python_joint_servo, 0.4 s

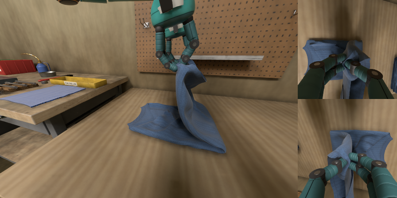R joints 114 -4 -68 52 81 -101 -39, 433 189 251, 23 -15 -96, -41 88 -24, 0, tips 0 -8 146, 12 10 145, -12 7 148. L joints 91 63 -68 75 -83 81 -31, 598 266 253, 23 -16 -96, 42 -87 24, 0, tips 0 3 145, 12 -10 147, -12 -11 145. Torso joints 483. Base. Head 42 24. Camera 176 63 274, 68 61 -41, 67 -74 0
right.servo_j([1.986, -0.068, -1.186, 0.906, 1.410, -1.766, -0.678])
right.gripper.move(0.000)
right.move_thumb(0.000, -0.008, 0.146)
right.move_index(0.012, 0.010, 0.145)
right.move_middle(-0.012, 0.007, 0.148)
left.servo_j([1.593, 1.100, -1.189, 1.305, -1.452, 1.410, -0.545])
left.gripper.move(0.000)
left.move_thumb(0.000, 0.003, 0.145)
left.move_index(0.012, -0.010, 0.147)
left.move_middle(-0.012, -0.011, 0.145)
torso.move(0.483)
base.move(0.000, 0.000, 0.000)
head.move(0.733, 0.418)

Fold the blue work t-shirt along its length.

right.servo_j([1.985, -0.066, -1.186, 0.907, 1.410, -1.766, -0.679])
right.move_thumb(0.000, 0.025, 0.123)
right.move_index(0.012, -0.014, 0.134)
right.move_middle(-0.012, -0.023, 0.131)
left.servo_j([1.594, 1.097, -1.190, 1.301, -1.453, 1.411, -0.545])
left.move_thumb(0.000, -0.028, 0.122)
left.move_index(0.012, 0.018, 0.131)
left.move_middle(-0.012, 0.013, 0.133)
base.move(-0.009, 0.019, 0.000)
head.move(0.731, 0.418)
